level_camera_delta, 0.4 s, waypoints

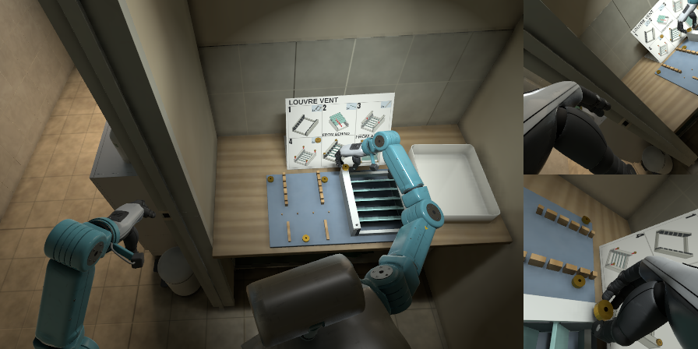R 285 1119 811, 0 100 -1, -86 0 51, 29, tips 14 25 124, 22 69 125, 4 68 125. L -290 707 332, 0 100 0, -8 0 -100, 96, tips 15 12 123, 21 -106 124, 4 -106 125. Base. Camera 1216, -3 82 57, 100 4 0

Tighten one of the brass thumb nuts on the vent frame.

R499499500501439500495t501503500i499499500m500500500 L500500500500500501500 B500500500
